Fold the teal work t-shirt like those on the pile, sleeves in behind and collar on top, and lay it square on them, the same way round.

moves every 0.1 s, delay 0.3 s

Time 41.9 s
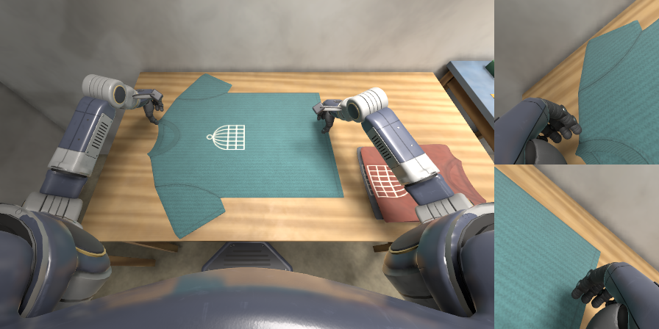C562 R571646371500600499499501600056t515514624i521584626m504586625r488586622l472588609e606606275 L420640374500600499501499400056t515486625i521416626m504415625r488413622l472412609e398608275 E500562

R507503533e489488527 L503510526
R507506532e487489526 L503512527
R505511528 L503516525
R504516523 L503520522
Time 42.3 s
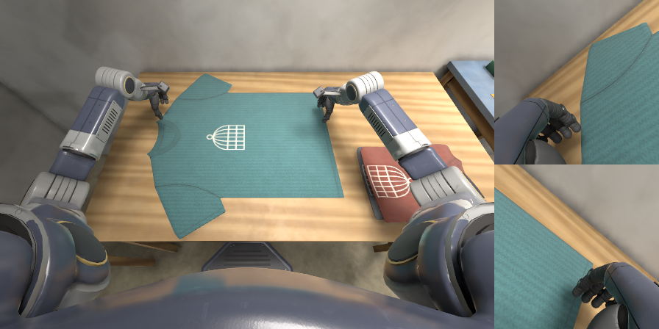C562 R574647386500600499499501600062t515508624i521586626m504586625r488586622l472588609e603601287 L422644386500600500501500400063t515492624i521414626m504414625r488414622l472412609e402604284 E500562

R503516517 L502520517
R502514511 L501516513
R501509507 L501511508
R501505504 L501507505
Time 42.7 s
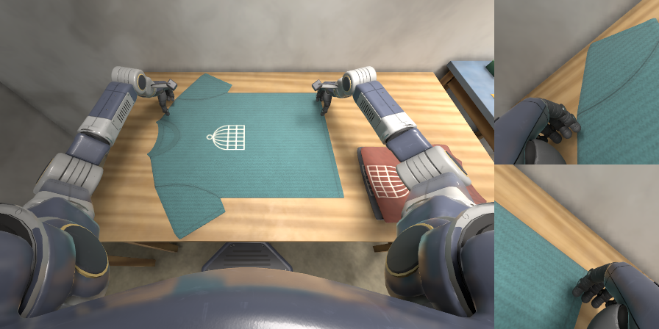C562 R576653397500600499499501600062t515508624i521586626m504586625r488586622l472588609e596598295 L423653396500600500501500400063t515492625i521414626m504414625r488414622l472412609e408602292 E500562

R501502501
hold
hold
hold
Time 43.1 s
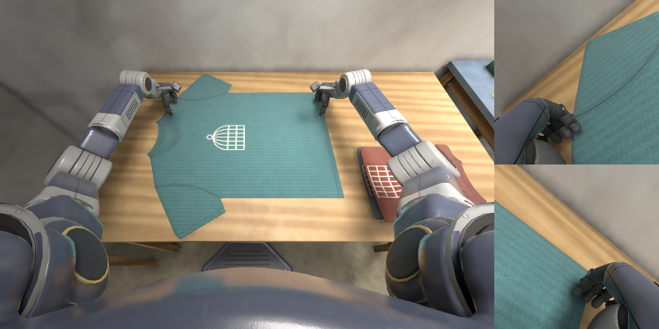C562 R576657400500600500499500600062t515508624i521586626m504586625r488586622l472588609e594598297 L423656399500600500501500400063t515492625i521414626m504414625r488414622l472412609e411601295 E500562

hold
L500500499
R500501499 L500501499
R500502499 L500502499
R499503499 L500502498
R500503499 L500502498
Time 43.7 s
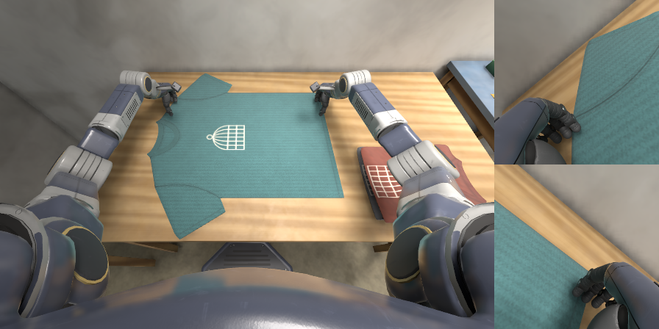C562 R576657400500600500499500600062t515508624i521586626m504586625r488586622l472588609e594598297 L423657399500600500501500400063t515492625i521414626m504414625r488414622l472412609e411601295 E500562

R500503498 L500502499
R500503498 L500503499
R500503499 L500503499
R500503499 L501502499
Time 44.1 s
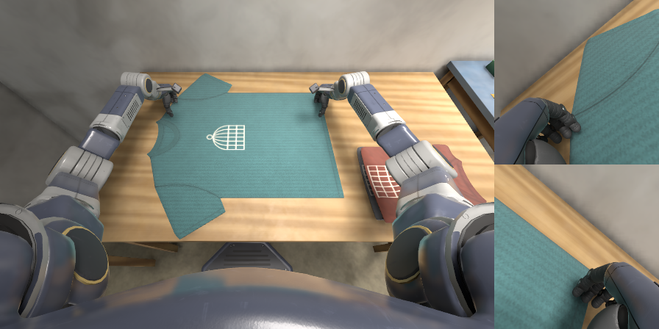C562 R576658400500600500499500600062t515508624i521586626m504586625r488586622l472588609e593599297 L423658399500600500501500400063t515492625i521414626m504414625r488414622l472412609e411602295 E500562

R500503499 L501502499
R500503499 L500502499
R500504498 L500503499
Rt500501500 L500503499
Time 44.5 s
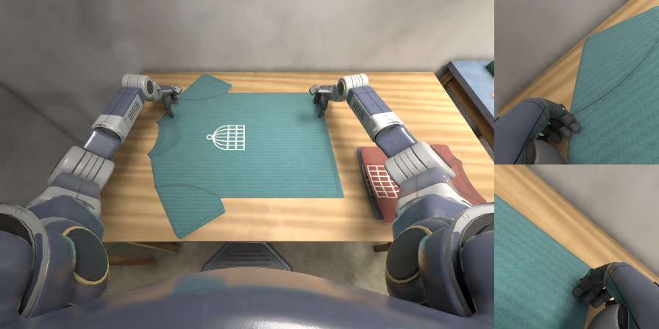C562 R576660400500600500499500600063t515508624i521586626m504586625r488586622l472588609e593599298 L423659399500600500501500400063t515492625i521414626m504414625r488414622l472412609e412602295 E500562

hold
hold
hold
hold
